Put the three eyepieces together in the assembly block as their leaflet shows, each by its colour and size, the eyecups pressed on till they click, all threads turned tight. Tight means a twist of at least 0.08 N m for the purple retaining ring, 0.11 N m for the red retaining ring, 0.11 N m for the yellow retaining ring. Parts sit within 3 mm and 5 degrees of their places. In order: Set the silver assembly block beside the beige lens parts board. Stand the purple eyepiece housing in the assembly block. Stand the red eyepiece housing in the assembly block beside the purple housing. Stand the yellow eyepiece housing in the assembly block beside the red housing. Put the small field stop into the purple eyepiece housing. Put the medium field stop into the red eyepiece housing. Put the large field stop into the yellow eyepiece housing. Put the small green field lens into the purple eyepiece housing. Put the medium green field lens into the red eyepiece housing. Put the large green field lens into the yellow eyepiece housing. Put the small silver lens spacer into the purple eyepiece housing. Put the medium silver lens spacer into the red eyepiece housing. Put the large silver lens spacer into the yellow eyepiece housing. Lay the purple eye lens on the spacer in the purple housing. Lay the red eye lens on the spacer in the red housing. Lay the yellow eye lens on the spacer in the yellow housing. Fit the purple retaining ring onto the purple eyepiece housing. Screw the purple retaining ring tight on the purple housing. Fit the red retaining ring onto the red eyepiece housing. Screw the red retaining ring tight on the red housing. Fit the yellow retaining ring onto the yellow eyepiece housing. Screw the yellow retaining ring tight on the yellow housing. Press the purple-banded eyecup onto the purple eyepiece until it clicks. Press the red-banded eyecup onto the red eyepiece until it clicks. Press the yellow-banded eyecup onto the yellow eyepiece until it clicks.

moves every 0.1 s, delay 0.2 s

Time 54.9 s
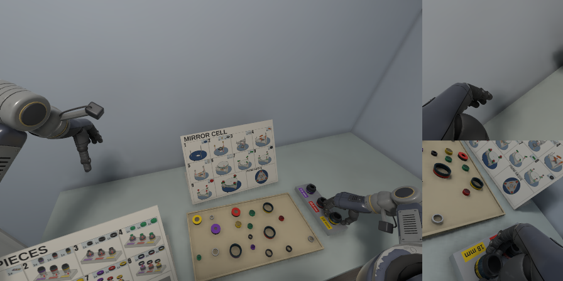C540 R619668341500600500427500569040t515518625i524574626m507573625r490542557l478541552e601618261 L418589345500600500524500403096t515512623i521394624m504394625r487393622l472396602e387584268

hold
Rr500499505l501499504
Rr500500502
Rr500500502
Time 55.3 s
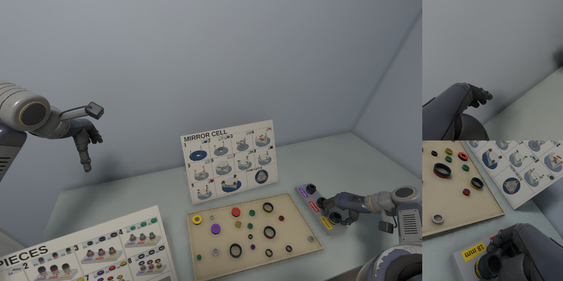C540 R619668341500600500427500569041t515519625i524575626m507575625r490541563l479540558e601618261 L418589345500600500524500403096t515512623i521394624m504394625r487393622l472396602e387584268

hold
hold
R498488498
R494477498500498500500
R483474496500493500500
